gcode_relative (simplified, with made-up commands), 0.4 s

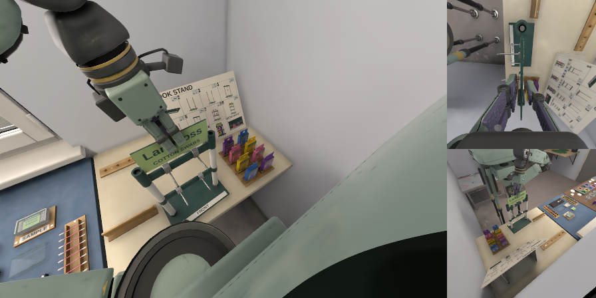R 464 -70 360, 2 -21 -98, 100 7 0, 18. Base. Camera 220 -42 591, 53 -35 -77, -56 -83 0

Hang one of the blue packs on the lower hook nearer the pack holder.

G91 G1 X-0.1 Y4.8 Z43.2
